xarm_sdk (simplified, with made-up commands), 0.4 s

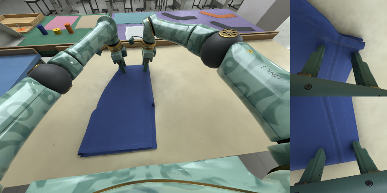R 667 -51 27, 0 14 -99, 100 0 0, 50. L 669 74 27, 0 -14 -99, 100 0 0, 49. Base. Head -6 57. Camera 199 -7 420, 54 -5 -84, -10 -99 0
right.set_servo_cartesian([667.4, -51.4, 27.4, -179.7, -8.2, 90.0])
right.set_gripper_position(385)
left.set_servo_cartesian([668.7, 73.8, 26.8, -179.8, 7.9, 90.1])
left.set_gripper_position(376)
base.move(0.0, 0.0, 0.0)
head.move(-5.8, 57.2)

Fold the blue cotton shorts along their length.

right.set_servo_cartesian([667.0, -51.3, 26.1, -179.7, -8.2, 90.0])
left.set_servo_cartesian([668.7, 74.0, 25.1, -179.8, 7.9, 90.1])
